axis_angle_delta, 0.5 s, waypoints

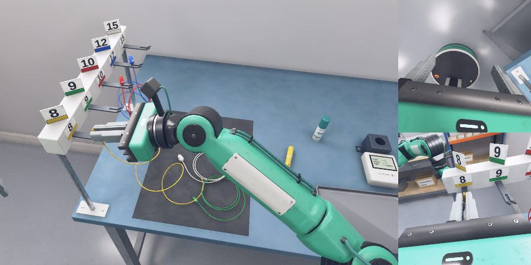R 412 -328 294, 58 77 -26, 80 -60 0, 6. L 500 -25 121, 0 0 -100, 0 -100 0, 110. Camera 0 -321 733, 56 -32 -76, -47 -88 2

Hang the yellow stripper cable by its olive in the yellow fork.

right position: 0.0 0.0 0.0; rotation: -0.86 -0.49 -0.16 0.1; gripper: 3.3
left rotation: -0.75 -0.66 0.04 0.1
